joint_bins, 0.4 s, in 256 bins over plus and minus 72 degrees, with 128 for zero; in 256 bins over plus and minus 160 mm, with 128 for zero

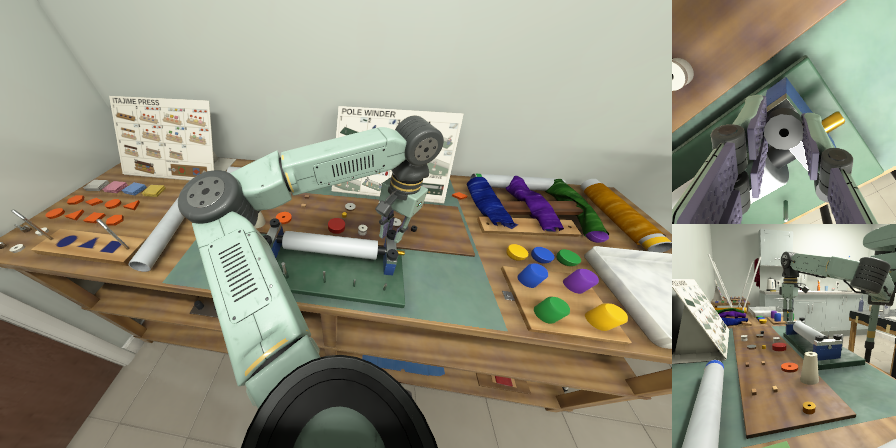R joints -40 99 75 114 76 99 147, 637 -131 105, 0 0 -100, -68 -73 0, 24. Torso joints 619. Base. Head 2 45. Camera 237 2 531, 71 2 -71, 3 -100 0

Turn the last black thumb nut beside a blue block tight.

129 126 127 128 129 130 149 77 128 128 128 128 128 128
